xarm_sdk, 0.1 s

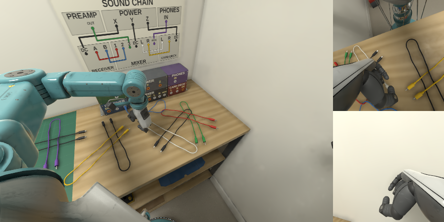R 524 -275 241, 67 47 -58, 71 -63 31, 11, tips 18 29 106, 18 65 107, 6 44 74. L 395 322 86, 10 64 -76, 3 76 65, 12, tips 17 -28 107, 18 -65 107, 6 -43 74. Base. Head 28 45. Camera 153 38 511, 62 33 -71, 47 -88 0
right.set_servo_cartesian([524.2, -275.4, 240.9, 151.9, -49.0, 70.4])
right.set_gripper_position(95)
right.move_thumb(17.5, 28.7, 106.0)
right.move_index(17.5, 65.4, 107.4)
right.move_middle(6.3, 43.5, 74.3)
left.set_servo_cartesian([394.9, 321.6, 86.3, 139.6, 3.4, 174.8])
left.set_gripper_position(102)
left.move_thumb(17.3, -27.7, 106.5)
left.move_index(17.8, -65.3, 107.4)
left.move_middle(5.8, -43.2, 74.3)
base.move(0.0, 0.0, 0.0)
head.move(28.1, 45.0)

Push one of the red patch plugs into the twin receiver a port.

right.set_servo_cartesian([524.2, -275.5, 241.1, 151.9, -49.0, 70.5])
right.set_gripper_position(101)
right.move_thumb(17.5, 28.5, 106.1)
right.move_index(17.5, 65.5, 107.3)
right.move_middle(6.2, 43.4, 74.7)
left.set_servo_cartesian([415.6, 295.5, 84.4, 144.7, 8.6, 184.3])
left.set_gripper_position(101)
left.move_thumb(16.8, -27.8, 106.3)
left.move_index(17.8, -65.5, 107.2)
left.move_middle(5.7, -43.3, 74.5)
head.move(28.0, 45.0)
